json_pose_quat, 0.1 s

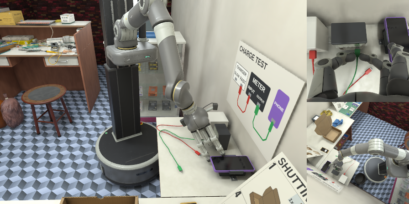R 766 120 51, 31 48 -82, 86 -51 3, 8, tips 0 -18 158, 30 94 176, 0 13 161, -30 95 176. Base. Camera 1256 -398 644, -77 37 -52, 44 90 0
{"arm": {"position": [0.766, 0.120, 0.051], "rotation": [0.138, -0.828, -0.473, -0.268], "gripper": 0.008, "thumb": [0.000, -0.018, 0.158], "index": [0.030, 0.094, 0.176], "middle": [0.000, 0.013, 0.161], "ring": [-0.030, 0.095, 0.176]}, "base": [0.000, 0.000, 0.000]}

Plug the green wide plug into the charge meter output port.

{"arm": {"gripper": 0.000, "thumb": [0.000, -0.006, 0.151], "middle": [0.000, -0.005, 0.150], "ring": [-0.030, 0.094, 0.176]}}
